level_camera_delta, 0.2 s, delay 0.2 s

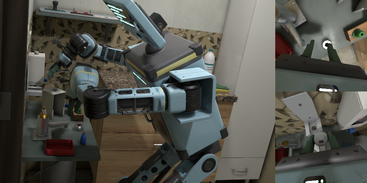R -369 458 1574, -59 79 -16, -26 0 97, 41. L -216 585 1429, -14 99 7, 44 0 90, 43. Base. Camera 1441, 4 30 95, 99 -14 0

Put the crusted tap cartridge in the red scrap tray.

R500500500500500500490 L434434444516488538499
